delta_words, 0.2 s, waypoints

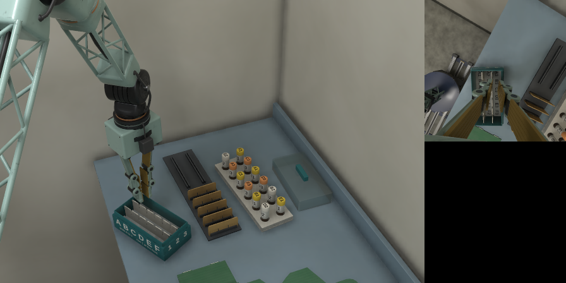R -223 1057 1094, -1 100 -3, 75 2 66, 16. Base. Camera 1165, -2 63 78, 100 3 0

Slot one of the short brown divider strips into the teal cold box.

R right 23 up 1 away 12 tipnear 4 cw 14 tipleft 1 B500500500
